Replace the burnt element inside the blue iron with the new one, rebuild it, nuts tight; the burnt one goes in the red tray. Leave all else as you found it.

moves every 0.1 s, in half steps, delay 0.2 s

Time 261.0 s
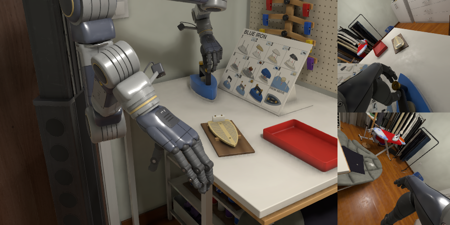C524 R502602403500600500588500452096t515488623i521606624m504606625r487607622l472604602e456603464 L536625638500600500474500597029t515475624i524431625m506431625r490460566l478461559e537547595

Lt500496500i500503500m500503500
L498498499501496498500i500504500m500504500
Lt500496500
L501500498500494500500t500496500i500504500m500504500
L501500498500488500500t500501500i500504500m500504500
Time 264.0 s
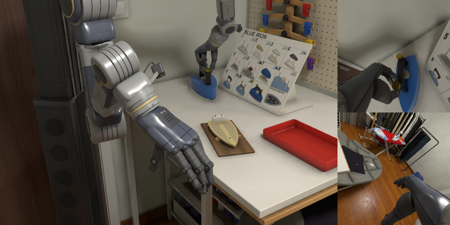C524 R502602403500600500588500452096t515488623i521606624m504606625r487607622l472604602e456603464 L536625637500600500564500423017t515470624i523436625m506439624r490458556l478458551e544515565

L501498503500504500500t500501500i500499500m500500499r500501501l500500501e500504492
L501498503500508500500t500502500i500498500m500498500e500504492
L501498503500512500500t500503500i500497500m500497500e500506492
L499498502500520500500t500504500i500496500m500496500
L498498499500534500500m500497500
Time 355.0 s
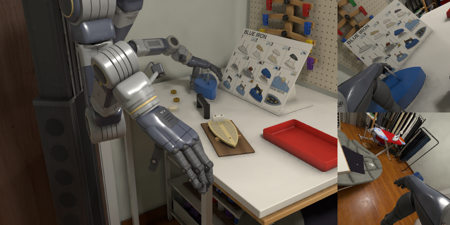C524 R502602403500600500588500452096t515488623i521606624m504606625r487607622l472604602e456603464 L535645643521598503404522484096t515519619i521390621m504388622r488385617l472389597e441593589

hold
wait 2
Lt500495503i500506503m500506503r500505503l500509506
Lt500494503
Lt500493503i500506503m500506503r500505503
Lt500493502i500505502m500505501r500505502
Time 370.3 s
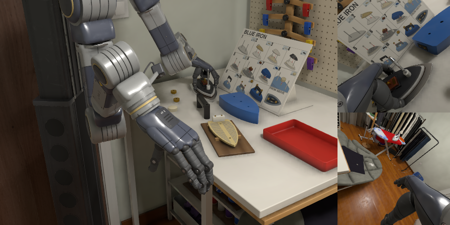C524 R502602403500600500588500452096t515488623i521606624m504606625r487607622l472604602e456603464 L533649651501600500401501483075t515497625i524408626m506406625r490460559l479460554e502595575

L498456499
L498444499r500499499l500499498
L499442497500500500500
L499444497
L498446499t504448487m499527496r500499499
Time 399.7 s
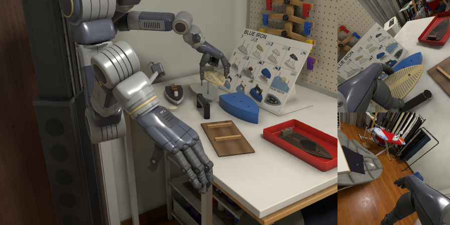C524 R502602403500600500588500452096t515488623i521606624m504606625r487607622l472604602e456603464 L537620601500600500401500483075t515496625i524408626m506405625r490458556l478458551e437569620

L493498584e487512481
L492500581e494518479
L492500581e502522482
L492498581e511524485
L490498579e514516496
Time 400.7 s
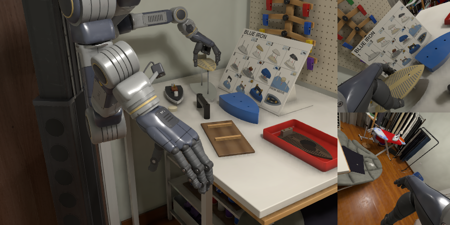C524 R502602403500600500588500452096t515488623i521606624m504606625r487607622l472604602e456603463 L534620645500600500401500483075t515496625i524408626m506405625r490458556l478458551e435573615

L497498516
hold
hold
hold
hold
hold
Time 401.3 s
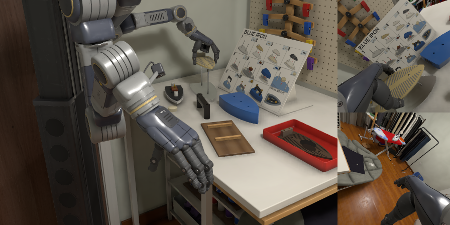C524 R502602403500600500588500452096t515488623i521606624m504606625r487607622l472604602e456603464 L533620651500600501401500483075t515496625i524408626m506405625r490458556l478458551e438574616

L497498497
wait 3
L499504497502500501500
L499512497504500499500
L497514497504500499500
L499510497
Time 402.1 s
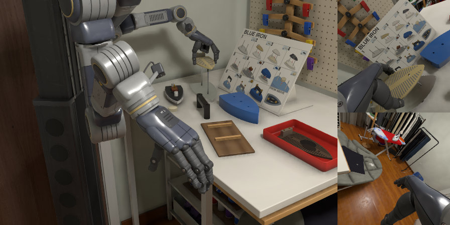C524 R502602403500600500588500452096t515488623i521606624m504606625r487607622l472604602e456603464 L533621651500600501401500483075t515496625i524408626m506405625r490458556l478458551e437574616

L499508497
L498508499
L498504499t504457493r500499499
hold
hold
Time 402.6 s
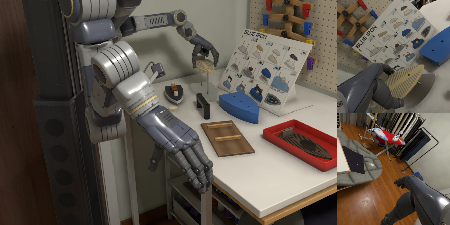C524 R502602403500600500588500452096t515488623i521606624m504606625r487607622l472604602e456603464 L533625651500600503401501483075t515496625i524408626m506405625r490458556l478458551e437576614

hold
L498504499
L499512497
L499514497
L499512497
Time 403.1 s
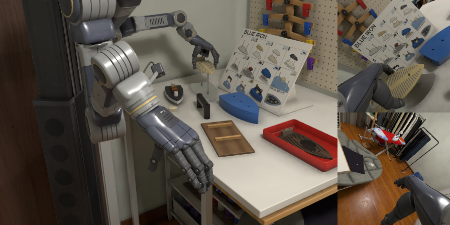C524 R501602403500600500588500452096t515488623i521606624m504606625r487607622l472604602e456603464 L533626651500600503401500483075t516496625i523408626m506405625r490457556l478458551e437576614

L498510499
hold
hold
L498504499t502457492m500522497
L498500499
L499500497
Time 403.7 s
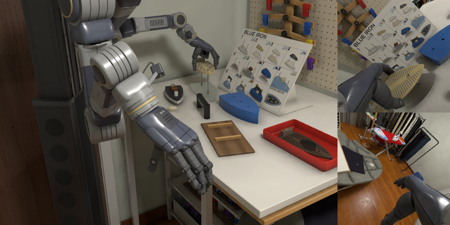C524 R501602402500600500588500452096t515488623i521606624m504606625r487607622l472604602e456603464 L533627651501600503401501483075t516497625i523408626m506406625r490457556l478458551e438577613

L499500496
hold
hold
L498500499
L497500503
Lt501457493m500523497
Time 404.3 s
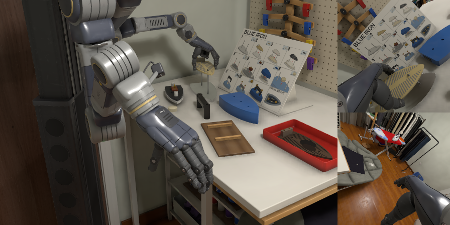C524 R501602403500600500588500452096t515488623i521606624m504606625r487607622l472604602e456603464 L533627651500600503401501483075t516496625i523408626m506405625r490457556l478458551e438577613

hold
L501498498
L503498497
hold
hold
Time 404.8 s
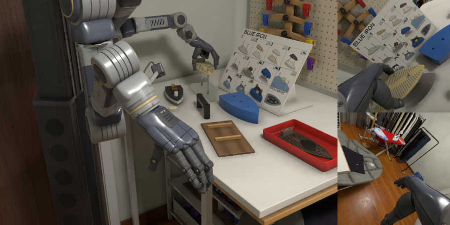C524 R502602403500600500588500452096t515488623i521606624m504606625r487607622l472604602e456603464 L533627651500600503401500483075t515497625i524408626m507406625r490457556l478458551e438576613

L496498499
L492498498
L492498498
hold
L498500499
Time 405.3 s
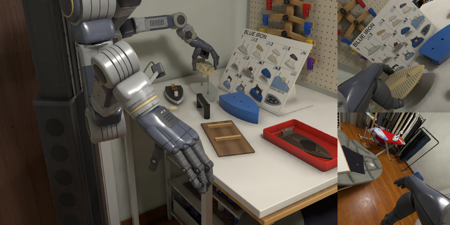C524 R502602403500600500588500452096t515488623i521606624m504606625r487607622l472604602e456603464 L533627651500600503401501483075t515497625i524408626m507405625r490457556l478458551e437577613

L500504500
L500504500
hold
hold
hold
L499512497
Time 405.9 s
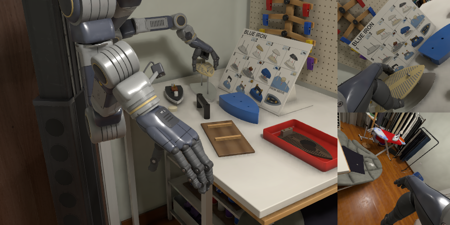C524 R502602403500600500588500452096t515488623i521606624m504606625r487607622l472604602e456603464 L533628651500600503401500483075t515497625i524408626m507406625r490457556l478458551e438577613

L498526499
L498536499
L499542497
L499546497
L498546499t503456493
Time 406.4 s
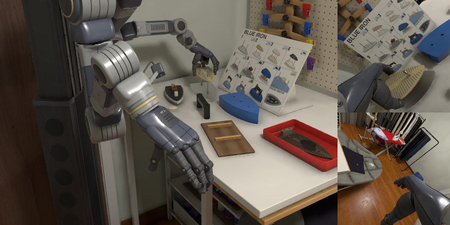C524 R502602403500600500588500452096t515488623i521606624m504606625r487607622l472604602e456603464 L533635651500600503401500483075t515497625i524408626m507406625r490457556l478458551e439579612

L498544499
L498540499
L499530497
L498518499
L498512499
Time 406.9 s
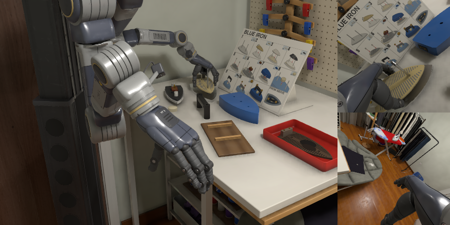C524 R502602403500600500588500452096t515488623i521606624m504606625r487607622l472604602e456603464 L533647651500600503401500483075t515497625i524408626m507406625r490457556l478458551e441582609

L498510499
hold
L499500497
hold
Lt504456492
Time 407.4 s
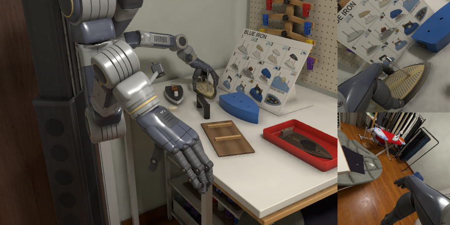C524 R502602403500600500588500452096t515488623i521606624m504606625r487607622l472604602e456603464 L533650651500600503401501483075t515497625i524408626m507406625r490457556l478458551e442583609

Lt503466496i498517500m499517498
L498498499500498500500t501489500i499506500m500506500
Lt500501500i500499500m500499500
Lt500502500i500498500m500498500
Lt500503500i500497500m500497500
Lt500503500i500496500m500496500
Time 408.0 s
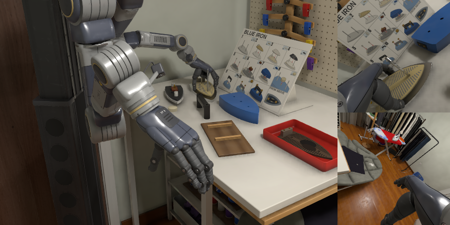C524 R502602403500600500588500452096t515488623i521606624m504606625r487607622l472604602e456603464 L533650651500600503402501482078t515499624i523407626m507404625r490457556l478458551e442583608

Lt500510499i500494500m500492500r500502504l500501504
Li500493500m500494500r500501504l500501503
L498494499r500502507l501502506
L498480499i500497500l501501503
L498462499r500500504l500500502
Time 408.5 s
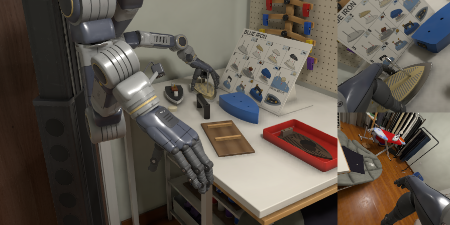C524 R502602403500600500588500452096t515488623i521606624m504606625r487607622l472604602e456603464 L533650651500600503402501482096t515509624i523398625m507397625r490459559l478459553e442583608

L500434500r500500502l500500502
L498410499r500500502
L498398499r500500502
L495398496500502500500r500500502l501500502
L471416487
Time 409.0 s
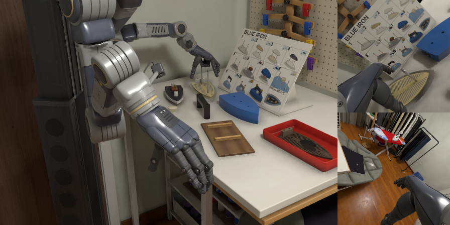C524 R502602403500600500588500452096t515488623i521606624m504606625r487607622l472604602e456603464 L533633651500600503402501482096t515510624i523398626m507396625r490459564l478461558e439579611

L441442475498502499500
L416470466
L403494461498504499500
L402514459496506499500
L407532461
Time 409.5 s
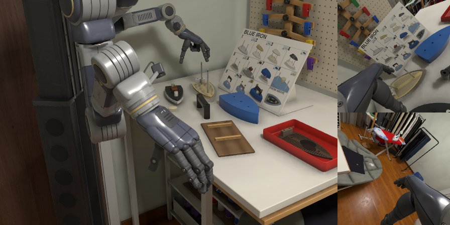C524 R502602403500600500588500452096t515488623i521606624m504606625r487607622l472604602e456603464 L519617645501600503401501484096t515510624i523398626m507396625r490459566l479461559e427574607

L430556470496504501500
L456570480496504501500
L478562491
L492544498
L497522501500502500500
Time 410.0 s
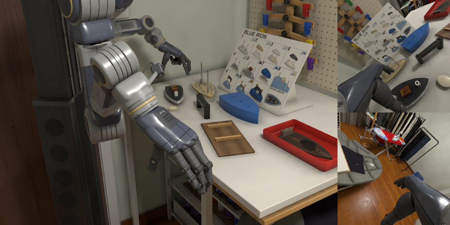C524 R501602402500600500588500452096t515488623i521606624m504606625r487607622l472604602e456603464 L500630637501600500401501487096t515510624i523398626m507396625r490459566l479461559e416576586

hold
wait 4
L500500500
hold
L500500500
hold
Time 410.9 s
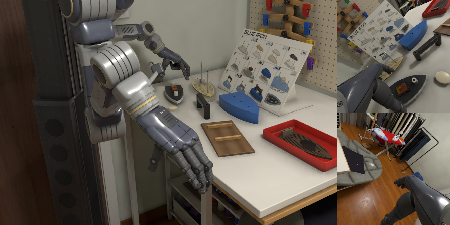C524 R501602403500600500588500452096t515488623i521606624m504606625r487607622l472604602e456603464 L500634637501600500401501488096t515510624i523398626m507396625r490459566l479461559e417577585

hold
L500512500
L499528502
L499544502500502500500
L498554499
L500550500500502500500
L498540499
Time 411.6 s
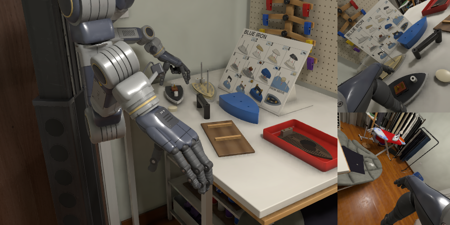C524 R501602403500600500588500452096t515488623i521606624m504606625r487607622l472604602e456603464 L500640638501600500401501489096t515510624i523398626m507396625r490459566l479461559e418579585

L500528500
L498518499
L498508499
L498502499
L500500500
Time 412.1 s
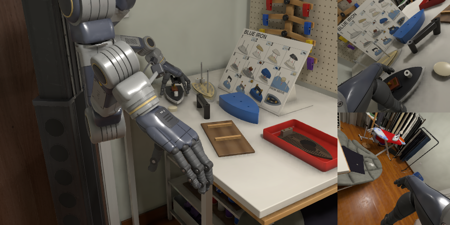C524 R501602403500600500588500452096t515488623i521606624m504606625r487607622l472604602e456603464 L500650638501600500401501490096t515510624i523398626m507396625r490459566l479461559e421582584

hold
Lt500493501i500502500m500504500
Lt500492501i500503500m500505500
Li500502500
Lt500495500i501498499m500505500
Lt500496500i501494498m500505500
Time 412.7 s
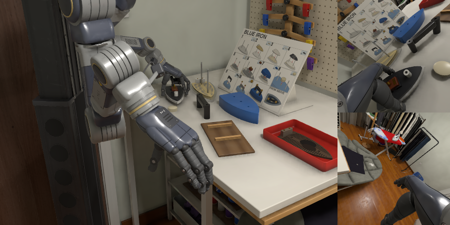C524 R501602403500600500588500452096t515488623i521606624m504606625r487607622l472604602e456603464 L500651638501600500401501490086t515503625i523404627m507400625r490459566l479461559e422582584

Lt500496500i501492498m500505500
Lt500501500m500505500
Lt500499500m500501500
Lt500480501i499507502m500509500r500500498l500500499
Lt502459496i499518503m499518498r500500497l500500497
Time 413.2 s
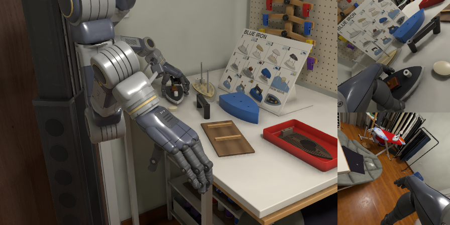C524 R501602403500600500588500452096t515488623i521606624m504606625r487607622l472604602e456603464 L500651638501600500401501490084t515501624i524398626m506405625r490459566l479461559e422582584

Lt503446489i498526503m499525496
Lm499528496r500500497
Li499520501m500530495r500500497l501499498
Ll501499498
Lr500500497l501499498
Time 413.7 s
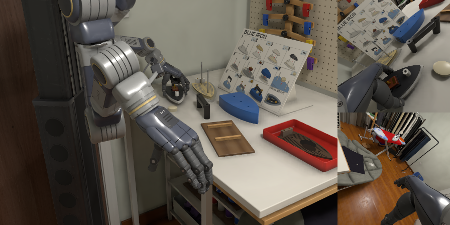C524 R501602403500600500588500452096t515488623i521606624m504606625r487607622l472604602e456603464 L499651638501600500401501490075t516495625i523405627m506405625r490459563l479460556e422582584

L500498500l500500498
L500490500
L500480500t501451488r500499497l500500498
L500466500
L498454499
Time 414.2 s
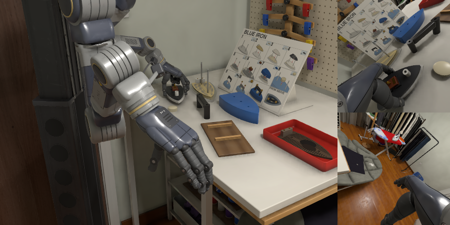C524 R501602403500600500588500452096t515488623i521606624m504606625r487607622l472604602e456603464 L500650638501600500401501490075t516495625i523406627m506405625r490459559l479460553e421582584

L500434500r500499498l500499499
L503422499
L510416501
L517416507
L533422514500498500500
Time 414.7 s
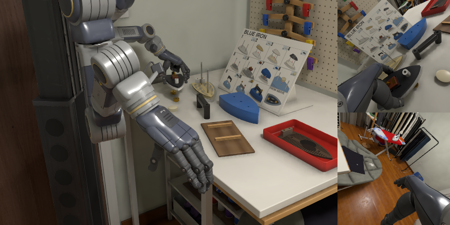C524 R501602403500600500588500452096t515488623i521606624m504606625r487607622l472604602e456603464 L500635638501600500401501490075t515496625i523406627m506405625r490458556l478459551e418578585

L548436519
L564460524502498501500
L572480531502496501500
L575492529502496501500
L573496529503496499500
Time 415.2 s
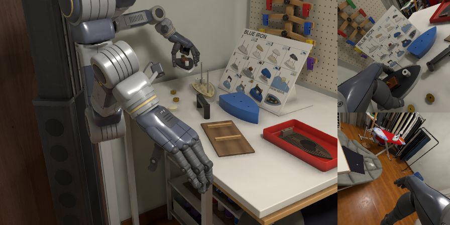C524 R501602403500600500588500452096t515488623i521606624m504606625r487607622l472604602e456603464 L513619643500600500401500488075t515495625i523406627m506405625r490458556l478459551e421574599

L561496525
L548496519503498499500
L534494513502498501500
L520492508
L507492504
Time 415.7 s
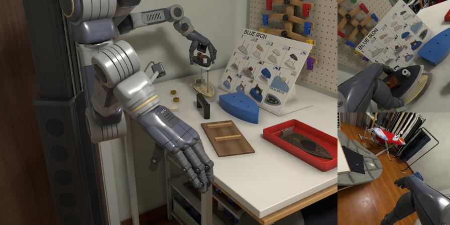C524 R502602403500600500588500452096t515488623i521606624m504606625r487607622l472604602e456603464 L531620651500600501401500486075t515495625i523406627m506405625r490458556l478459551e435574614

L500494500
hold
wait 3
L497492497
L495490496
hold
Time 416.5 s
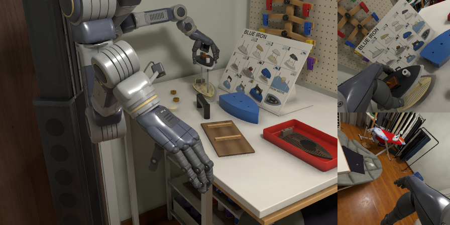C524 R502602403500600500588500452096t515488623i521606624m504606625r487607622l472604602e456603464 L533620652500600501401500485075t515495625i523406627m506405625r490458556l478459551e438574616

hold
hold
L497502495504496499500
L496508492508494500500
L496508492506498500500
